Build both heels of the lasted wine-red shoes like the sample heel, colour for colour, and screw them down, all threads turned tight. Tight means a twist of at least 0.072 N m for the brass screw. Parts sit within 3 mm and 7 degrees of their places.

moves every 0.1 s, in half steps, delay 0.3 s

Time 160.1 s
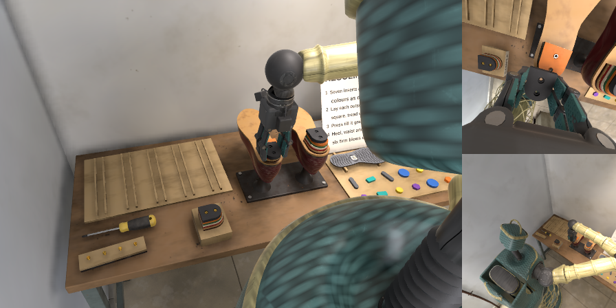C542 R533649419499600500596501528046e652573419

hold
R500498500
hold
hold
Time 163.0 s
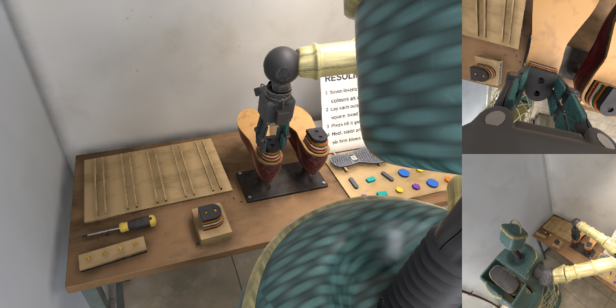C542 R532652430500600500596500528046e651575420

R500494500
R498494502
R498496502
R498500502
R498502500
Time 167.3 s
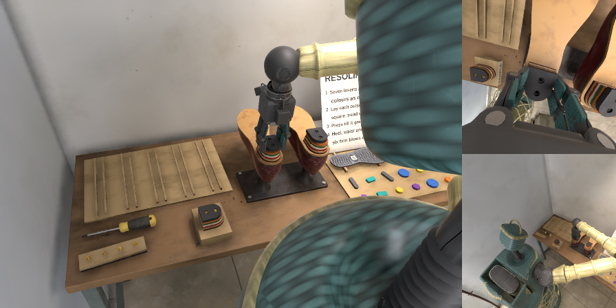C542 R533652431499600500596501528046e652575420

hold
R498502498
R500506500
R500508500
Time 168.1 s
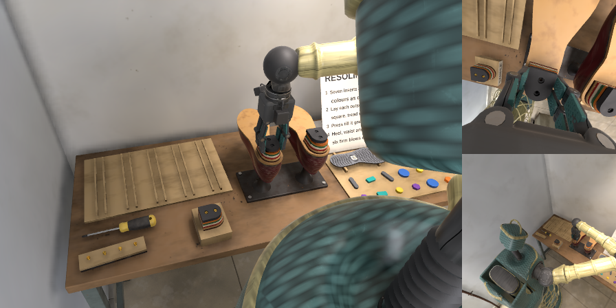C542 R532652430500600500596500528046e651575420

R502494498
hold
R502500498
R500502500
R500506500
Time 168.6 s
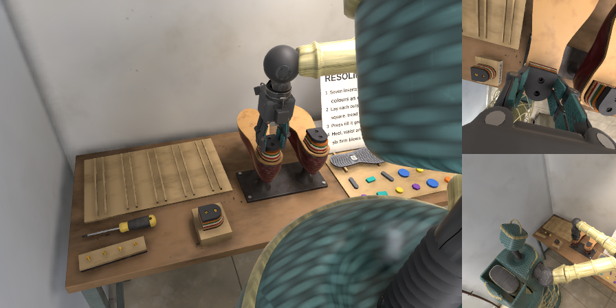C542 R532651430500600500596500528046e652574420

R500508498
hold
hold
R498500498e498506502
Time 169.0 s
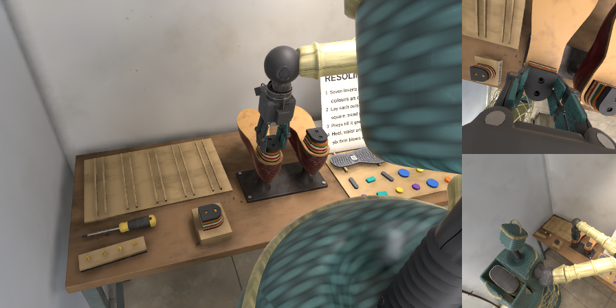C542 R533652430500600500596500528046e652575420

R498494500
R498494504
R498496506
hold
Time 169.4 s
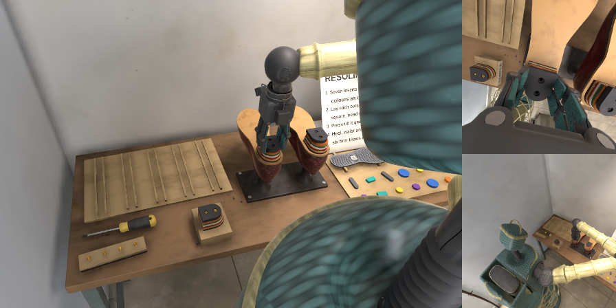C542 R533652430499600500596501528046e652575420

R500502500
R500506498
R498508498
hold
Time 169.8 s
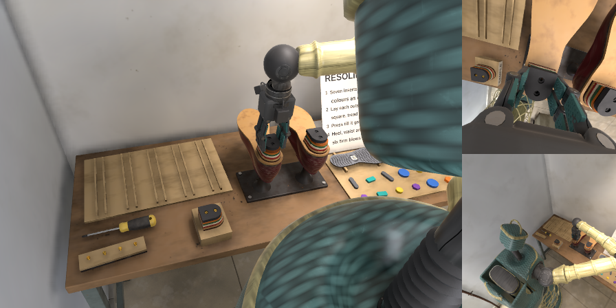C542 R532651431500600500596500528046e652575420

hold
R498500500
R498494500
R496494496
R494496494
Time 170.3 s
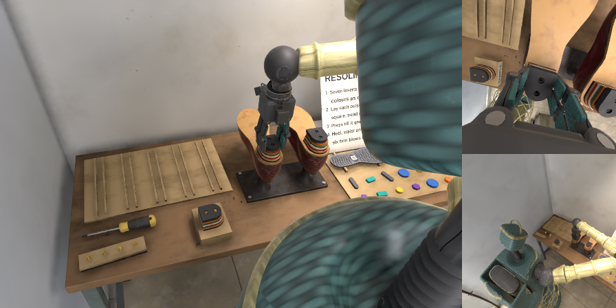C542 R532652431499600500596501528046e652575420

R496500496
hold
R500506500
R500508500
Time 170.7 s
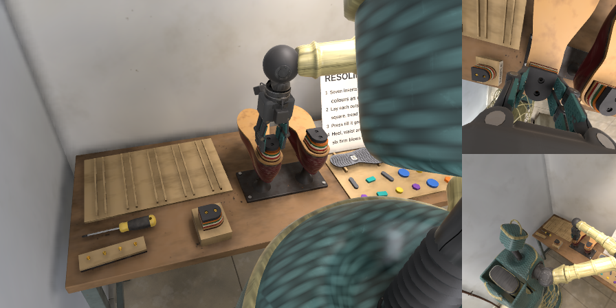C542 R532651430500600500596500528046e651575420

hold
hold
R498498498
R500494500
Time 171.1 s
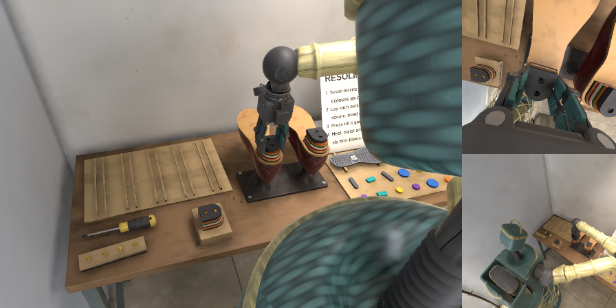C542 R532652430500600500596500528046e651575420

R504494500
R506496500
R504500500
R500502500
R498506500
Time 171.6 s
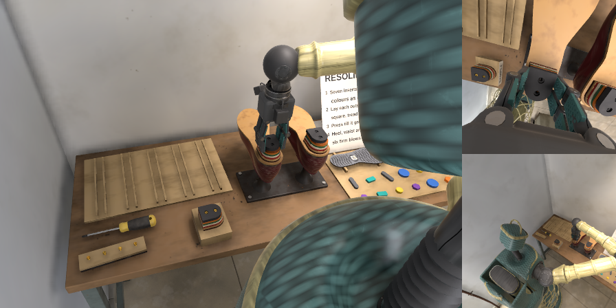C542 R532651430500600500596500528046e651574420

R500508500
hold
hold
hold
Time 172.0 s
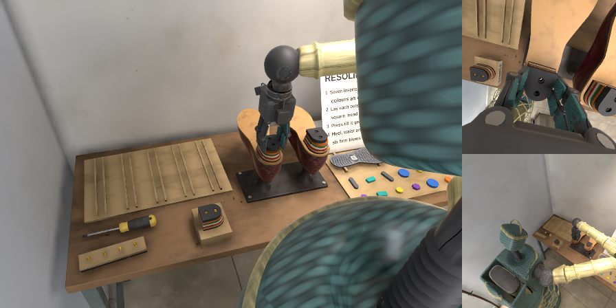C542 R533652431500600500596500528046e652575420

R500498500
R498494500e498502502
R494494500e496502504
R494496500
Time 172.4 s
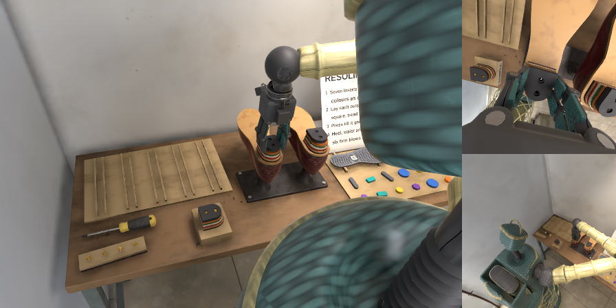C542 R533652431499600500596501528046e652575420

R496500500
R498502500
R498506500
R498508500
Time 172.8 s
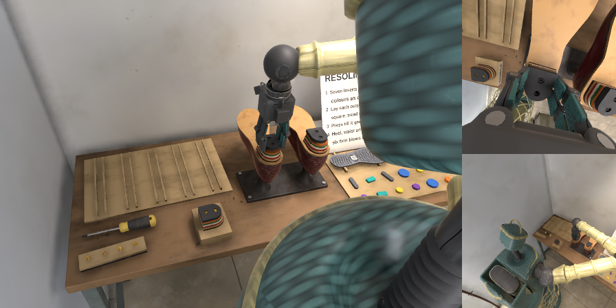C542 R532651431500600500596500528046e651575420

hold
hold
R500500498
R500494498
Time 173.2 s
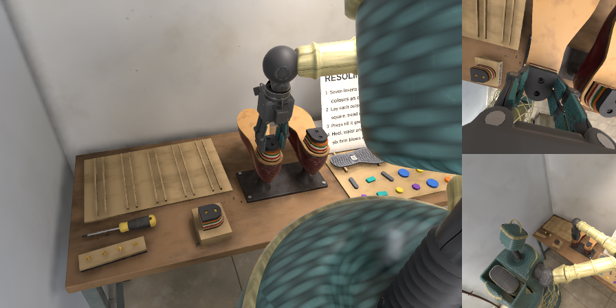C542 R532652431500600500596500528046e651575420

R500494496
R500496494
R500500494
R500502498
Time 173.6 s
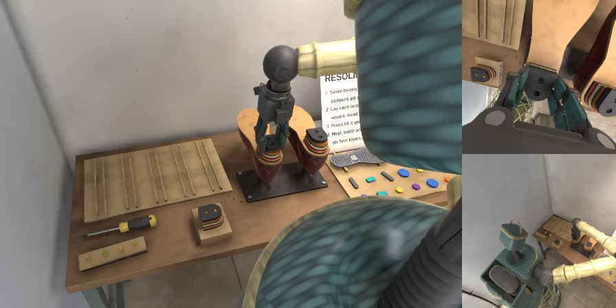C542 R532651431500600500596500528046e651575420

R500506500
R498508500
hold
hold
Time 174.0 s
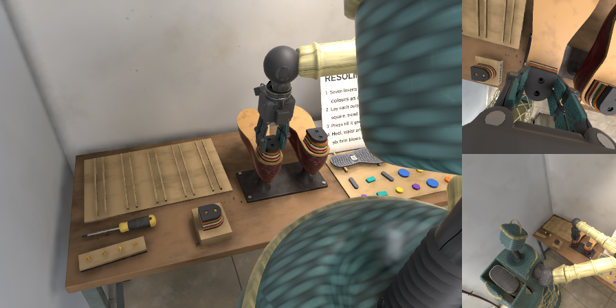C542 R532652430500600500596500528046e651575420

hold
R500500500
R500494500
hold
R500496498
hold
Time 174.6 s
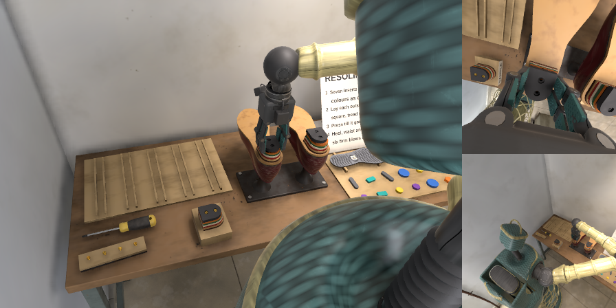C542 R532652430500600500596500528046e651575420

R500502500
R500506500
R500508500
hold
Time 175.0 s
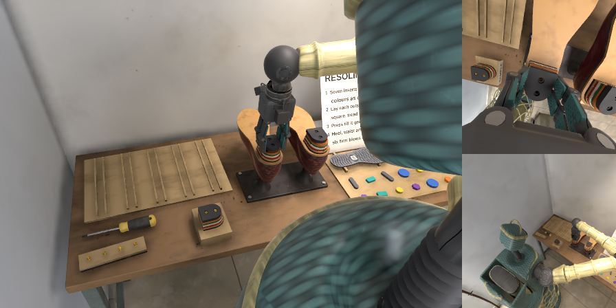C542 R532651430500600500596500528046e652574420

hold
R498500500
R498494500
R500494502
R502496504
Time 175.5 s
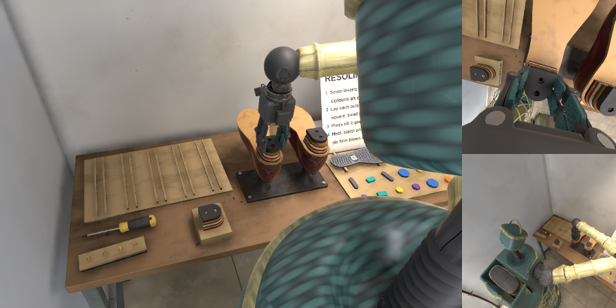C542 R532652430500600500596500528046e652575420

hold
R500502502e500508502
R498506500
R498508498
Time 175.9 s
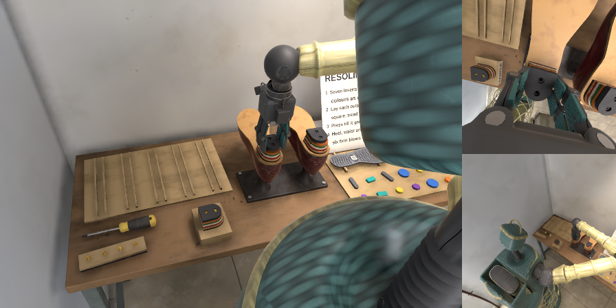C542 R533651431500600500596500528046e652574420

R500506498
hold
hold
R500498498
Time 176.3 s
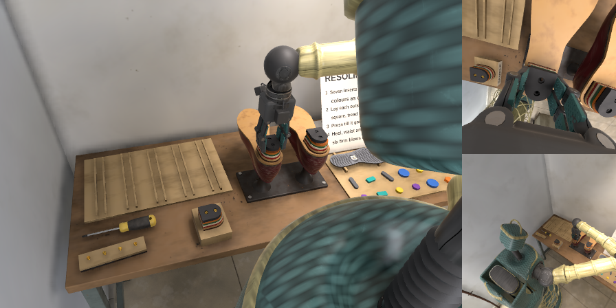C542 R533652431499600500596501528046e652575420

R500494498
R496494498
R492496497
hold
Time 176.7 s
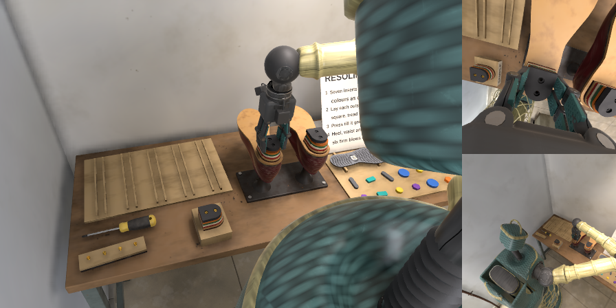C542 R533652431499600500596501528046e652575420

R496502500
R500506500
R500508500
hold
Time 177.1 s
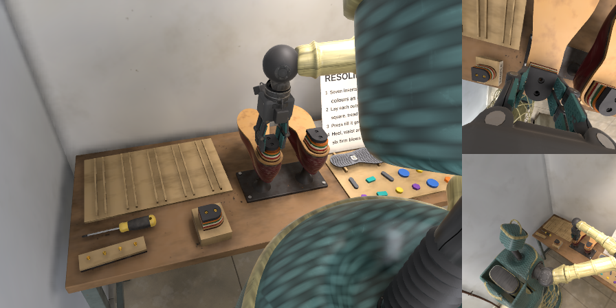C542 R532651431500600500596500528046e651575420

R498504498
hold
hold
R500496498
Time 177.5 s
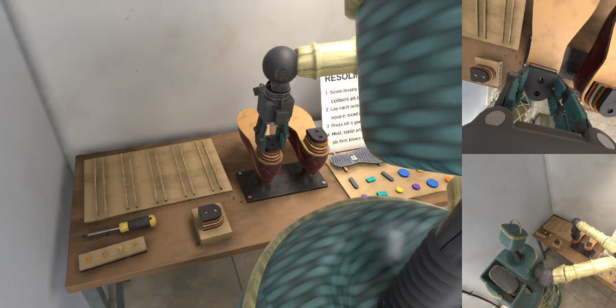C542 R532652431500600500596500528046e651575420

R500488498
R502484498
R502484498
R500490500
hold
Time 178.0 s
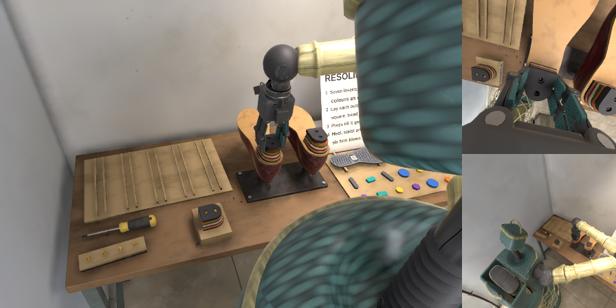C542 R532651430500600500596500528046e651574420

hold
hold
R500502498
R500508498
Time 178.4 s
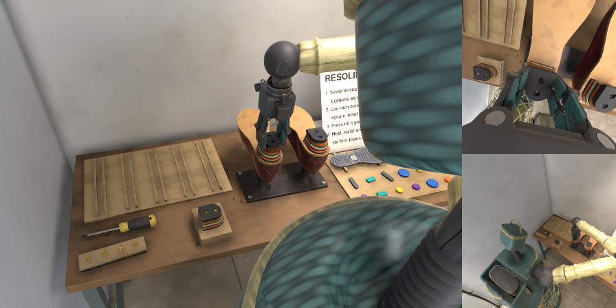C542 R532649431500600500596500528046e652573420

R500512500
R500512500e500512504
R498510498
R498508498500500500513
hold
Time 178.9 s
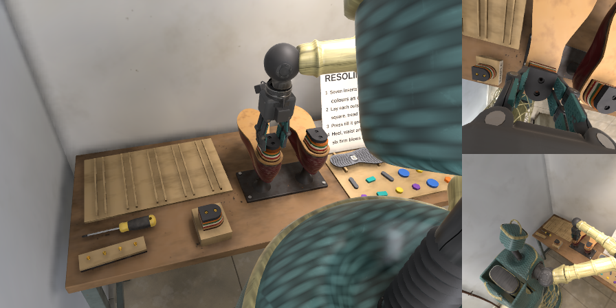C542 R532651430500600500596500528046e652574420

hold
hold
hold
hold
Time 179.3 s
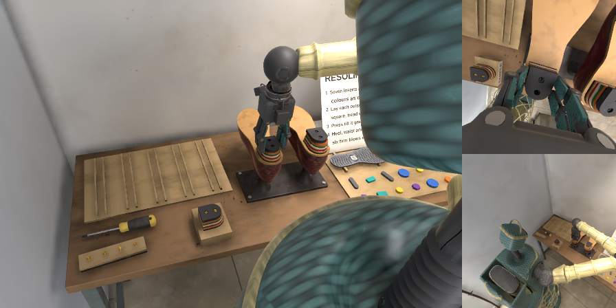C542 R532652430500600500596500528059e651575420

R500488500500500500503
R500476500
R502464500
R506458500
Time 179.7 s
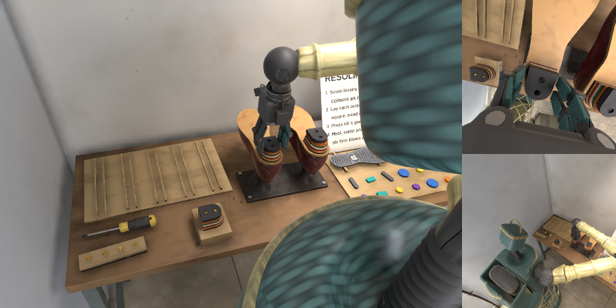C542 R532652430500600500596500528059e651575420

R524468506
R545484513e542514479
R571494521e562528468
R586500528e573532459
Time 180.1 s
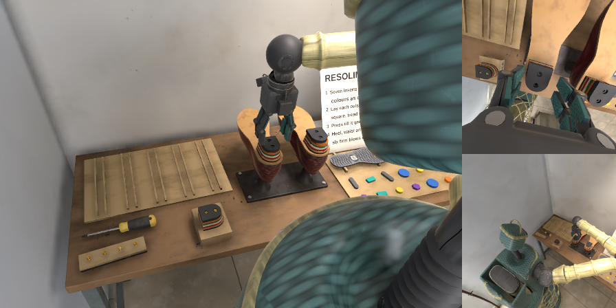C542 R534644431499600500596501528062e653573419

R592500528e575532453
R586498526e569534455
R575498523e557532460
R561502518
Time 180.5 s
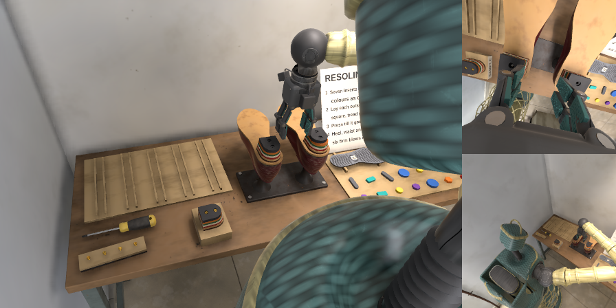C542 R550643436499600500596501528062e666577412

R541510513
R524518508
R510526503
R502528500
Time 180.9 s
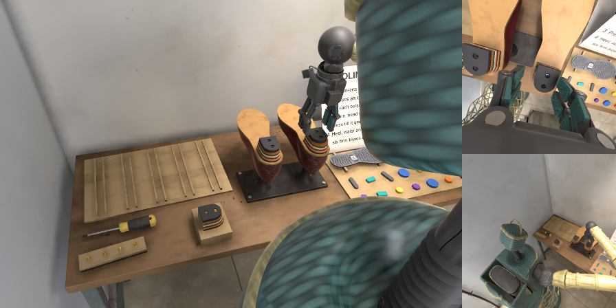C542 R566643441499600500596501528062e679584402

R500524500
R498516500
R498508498
hold
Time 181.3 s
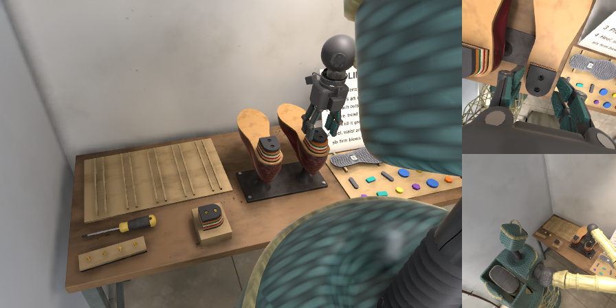C542 R568649442500600500596500528062e682587401

hold
hold
hold
R498498500500500500482
hold
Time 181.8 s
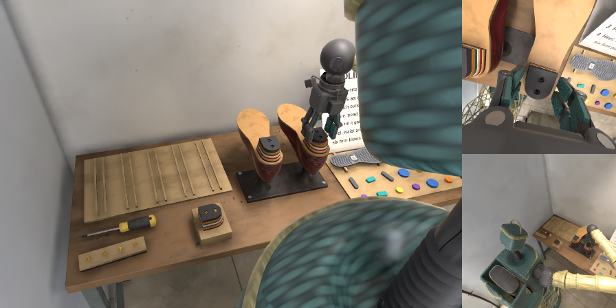C542 R568651442500600500596500528062e682587401

R500500500
hold
R500498500
R500496500500500500496
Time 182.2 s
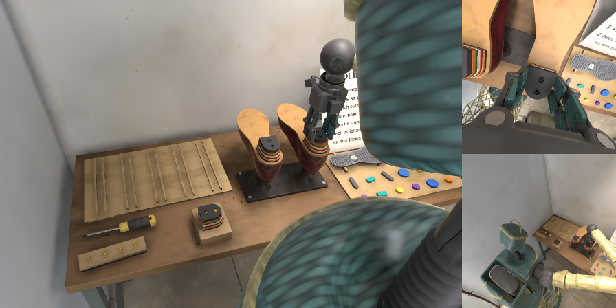C542 R568651442500600500596500528047e681587401

R500496498
R502496494500498498500
R502498494
R500502496
R500504498
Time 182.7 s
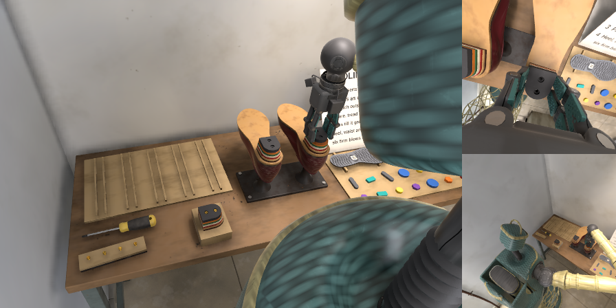C542 R568650442500600500596500528047e682587401

R500504500
R498502500
R498502500
R498502500
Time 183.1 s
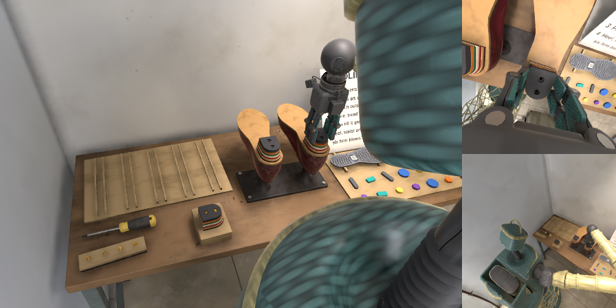C542 R569651441501600500596500528047e682587401

hold
hold
R500502498500500502512
hold
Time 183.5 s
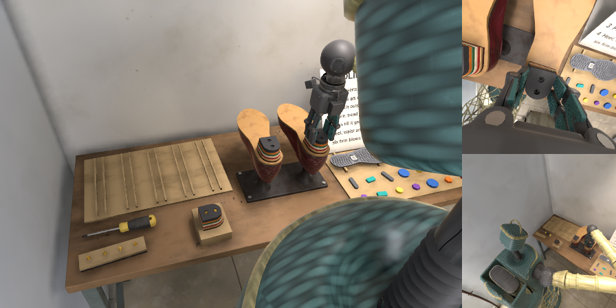C542 R569651441501600500596499528047e682587401

R498500498500500500500
R498498500
R498492500
R500484498
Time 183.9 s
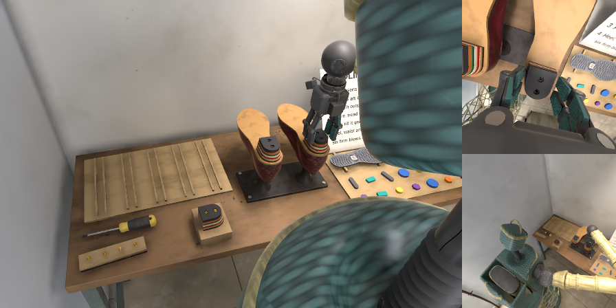C542 R569652441500600500596500528059e682588400

R494472496500500500464
R484460493
R467464484e479482517
R446480470e462480529
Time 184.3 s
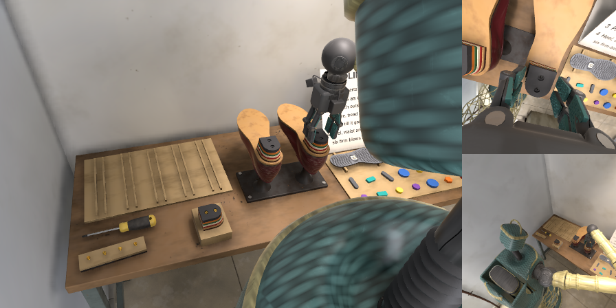C542 R569649441500600500596500528059e682587400

R424496461e449470539
R411504454e435464546
R405504449e424462549
R403504447e419464549
